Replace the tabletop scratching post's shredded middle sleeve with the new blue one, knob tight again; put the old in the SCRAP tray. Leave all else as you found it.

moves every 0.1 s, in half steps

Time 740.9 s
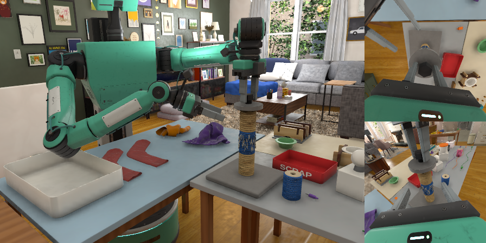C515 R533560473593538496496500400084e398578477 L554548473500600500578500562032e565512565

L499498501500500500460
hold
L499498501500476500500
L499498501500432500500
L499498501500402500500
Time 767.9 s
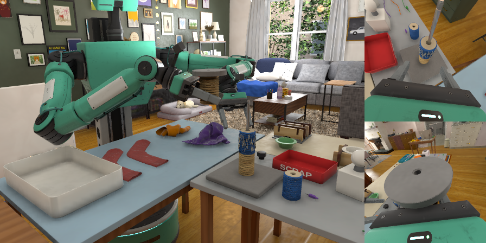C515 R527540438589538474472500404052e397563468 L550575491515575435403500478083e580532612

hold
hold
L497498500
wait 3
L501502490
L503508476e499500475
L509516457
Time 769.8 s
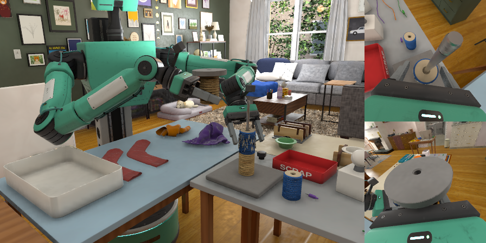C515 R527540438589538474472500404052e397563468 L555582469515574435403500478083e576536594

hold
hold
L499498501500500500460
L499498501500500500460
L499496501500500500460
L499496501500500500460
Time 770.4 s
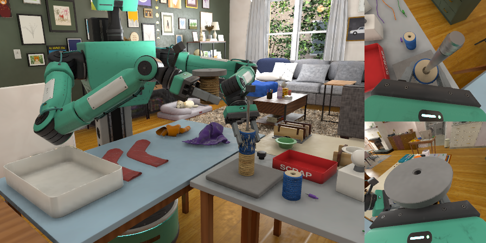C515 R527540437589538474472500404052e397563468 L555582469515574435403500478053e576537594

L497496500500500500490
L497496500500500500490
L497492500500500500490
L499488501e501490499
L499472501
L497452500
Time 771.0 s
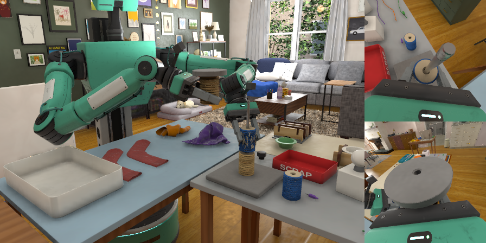C515 R527540437589538474472500404052e397563468 L555579469515575435403500478053e577535594

L497432500
L499420501
L497408500
L497404500e501462493
L497404500e499456489
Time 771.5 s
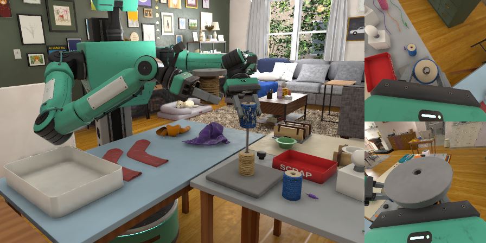C515 R527540437589538474472500404052e397563468 L555557469515575435403500478053e577526593

L497404500
L499404501
L501408501
L513418503499502499500
L533436508499504499500
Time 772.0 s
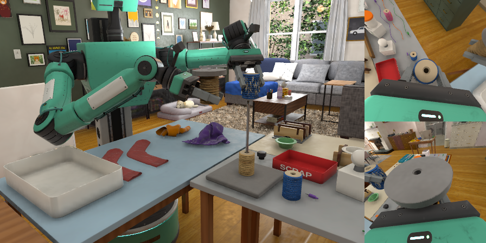C515 R527540437589538474472500404052e397563467 L557534470514574435402500479053e577517592

L556462515499508499500
L576492520500510500500
L581520521500512500500e507516531
L576546520500514500500e508524534
L568562517499514499500e506532529
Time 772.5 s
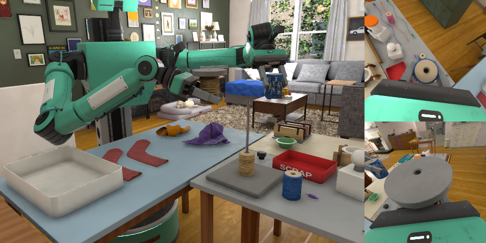C515 R527540437589538474472500404052e397563467 L578538474507575434401500490053e579519601

L563574516499512499500e504534522
L562582518500512500500
L562580518500514500500
L562580518500514500500
L560580516500514500500
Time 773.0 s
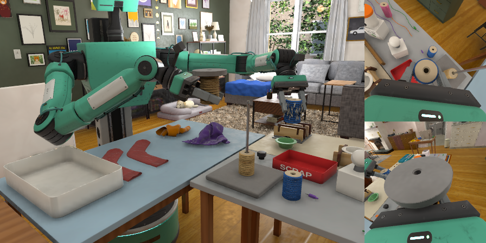C515 R527540438589538474472500404052e397563467 L596561478498574433400500503053e580528606

L558582516500514500500
L552586514499514499500
L543586512499512499500
L532580509501510499500
L522566509501510499500
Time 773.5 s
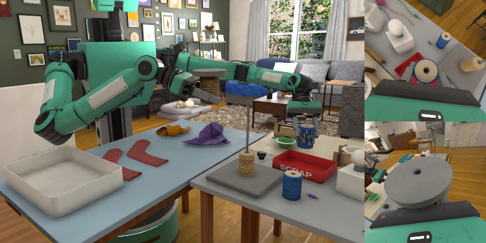C515 R527540438589538474472500404052e397563467 L609585481490575434401500514053e578539604

L512544505
L506524505499502499500
hold
hold
hold
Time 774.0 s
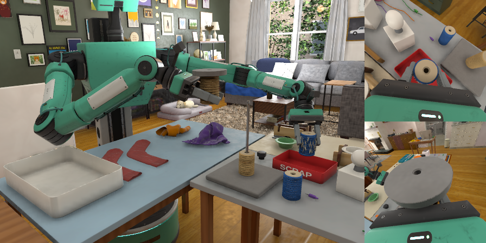C515 R527540438589538474472500404052e397563467 L610590481489574434401500516053e577542603

hold
L496504502
L494514500
L493530502
L490542502
L489546503
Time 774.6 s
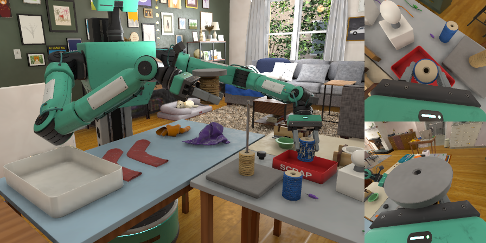C515 R527540438589538474472500404052e397563467 L609597482489574434401500516053e577545603

L492542503
L495530503
L496518502
L497508500
L497504500
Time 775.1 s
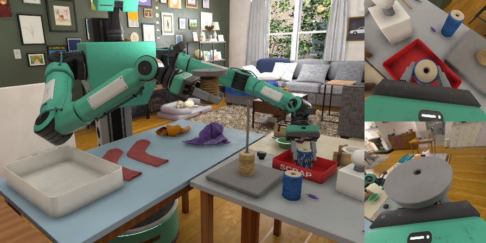C515 R527540438589538474472500404052e397563467 L608606482489574434401500516053e576549602

hold
L497498503
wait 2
L497498500500502500531
hold
L497498500500500500500
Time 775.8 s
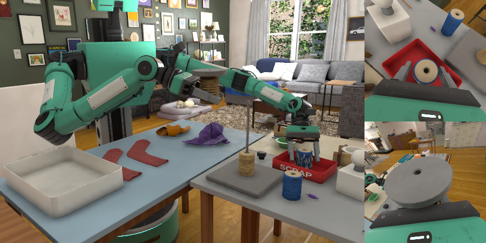C515 R527540437589538474472500404052e397563467 L608606482489574434401500517084e575549602

hold
L499494501
L499482504
L498466506
L496444507
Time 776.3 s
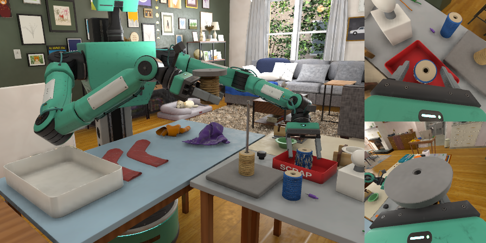C515 R527540438589538474472500404052e397563467 L608602482489574434401500517084e576548603

L493430505500498500500e509466508
L481432488500496500500
L467450468500494500500
L450474445500492500500
L439492430500490500500
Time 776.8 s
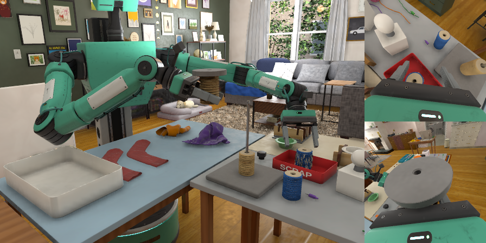C515 R527540437589538474472500404052e397563468 L600590474492574434401500511084e577541602

L434498420500490500500
L433500419500490500500
L436500424499490499500
L444502434499490499500
L459500453500492500500
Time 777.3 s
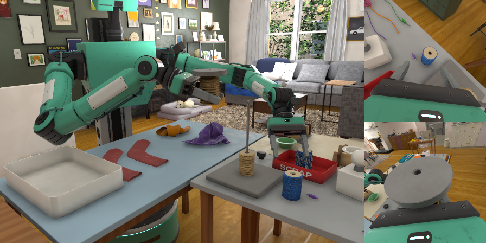C515 R527540437589538474472500404052e397563467 L584591454498574433400500502084e573541585

L474498472
L487496488500498500500
hold
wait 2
L497498500
hold
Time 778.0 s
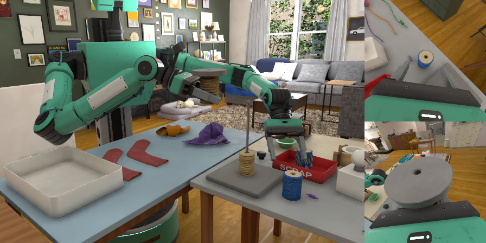C515 R527540438589538474472500404052e397563468 L582591451499574433400500501084e572541581

hold
hold
L498506493
L496518483
L496530472
L497538465
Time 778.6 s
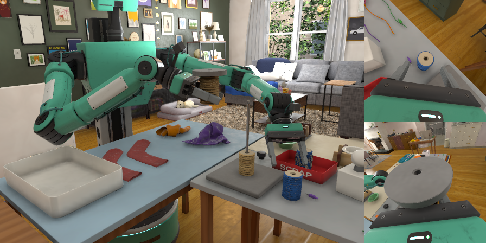C515 R527540437589538474472500404052e397563468 L582595448499574433400500501084e569543577

L496540462
L497536468
L498528472
L499524477
L498514485
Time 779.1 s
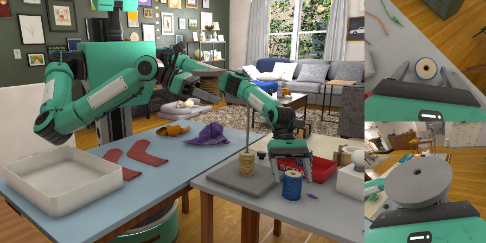C515 R527540438589538474472500404052e397563467 L582605439499574433400499501084e562549566

L498506493
L497500497
L497500500
hold
hold
